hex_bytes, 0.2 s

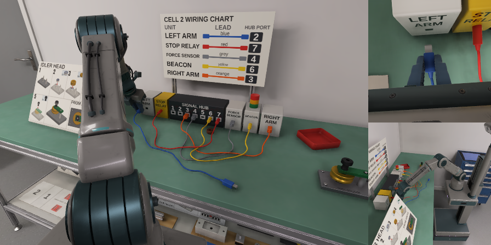R -222 410 938, 17 89 42, 93 0 -37, 16. Base. Camera 468, -1 46 89, 100 2 0

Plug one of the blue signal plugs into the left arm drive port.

7EE7F9845800800800FFF800800800
